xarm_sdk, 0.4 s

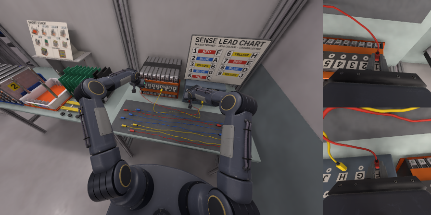R 718 -86 61, 50 1 -86, -1 100 0, 12. L 718 330 129, 49 1 -87, 0 100 0, 12. Base. Camera 53 17 718, 63 13 -77, 20 -98 0
right.set_servo_cartesian([717.5, -86.0, 60.6, 179.9, 30.2, -179.4])
right.set_gripper_position(91)
left.set_servo_cartesian([718.3, 330.0, 129.0, 179.7, 29.4, -179.9])
left.set_gripper_position(91)
base.move(0.0, 0.0, 0.0)

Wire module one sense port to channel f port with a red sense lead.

right.set_servo_cartesian([715.6, -86.9, 62.1, 180.1, 30.1, -179.6])
right.set_gripper_position(194)
left.set_servo_cartesian([715.4, 328.9, 131.2, 179.9, 29.3, -180.0])
left.set_gripper_position(207)
base.move(-0.3, -0.2, 0.0)
